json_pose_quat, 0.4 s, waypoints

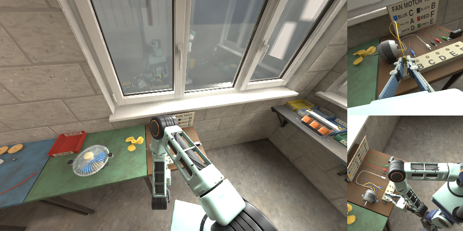R 354 291 820, 89 20 -42, 23 -97 2, 12. Base. Camera 1 151 1582, 72 14 -68, 19 -98 0
{"arm": {"position": [0.354, 0.291, 0.820], "rotation": [0.052, -0.837, -0.103, -0.535], "gripper": 0.012}, "base": [0.000, 0.000, 0.000]}

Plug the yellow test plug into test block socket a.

{"arm": {"position": [0.353, 0.290, 0.817], "rotation": [0.051, -0.839, -0.104, -0.531], "gripper": 0.000}}
